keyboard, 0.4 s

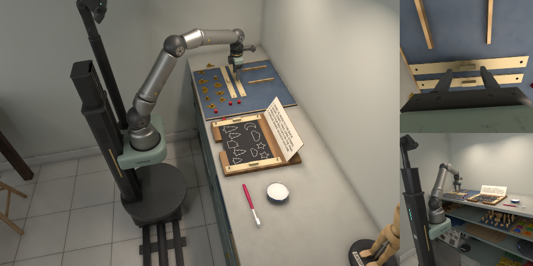R 128 958 1400, 0 100 0, 17 0 -99, 62. Base. Camera 1010, -6 71 70, 100 8 0

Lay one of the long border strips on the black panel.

> d2 f11 s2 e1
